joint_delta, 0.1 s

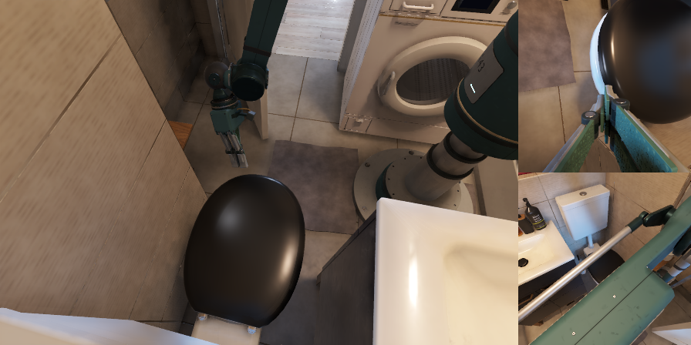R joints -6 78 164 29 102 13, 780 220 470, -26 46 -85, 14 89 44, 0. Torso joints 184. Camera 561 693 1311, 14 -46 -88, -97 -22 -4

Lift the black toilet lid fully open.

R501503500498496509501
